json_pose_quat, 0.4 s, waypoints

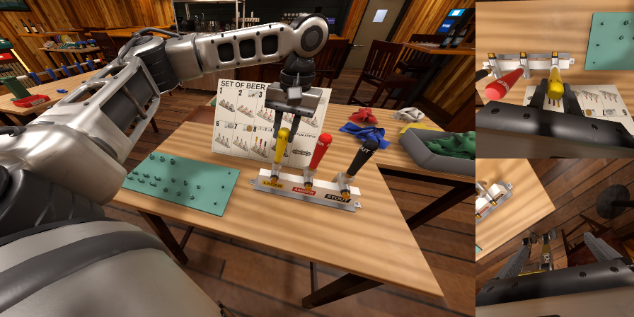R 377 -281 311, 0 0 -100, 0 -100 0, 110. L 471 147 217, 0 0 -100, -7 100 0, 30. Base. Head 34 42. Camera 109 47 454, 61 42 -67, 57 -82 0
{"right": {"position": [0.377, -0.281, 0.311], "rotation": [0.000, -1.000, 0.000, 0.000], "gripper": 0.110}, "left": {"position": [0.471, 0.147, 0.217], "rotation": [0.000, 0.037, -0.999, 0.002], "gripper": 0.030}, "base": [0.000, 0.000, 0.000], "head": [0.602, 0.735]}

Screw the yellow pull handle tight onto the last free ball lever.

{"left": {"rotation": [0.000, 0.009, -1.000, 0.002], "gripper": 0.000}, "head": [0.600, 0.733]}
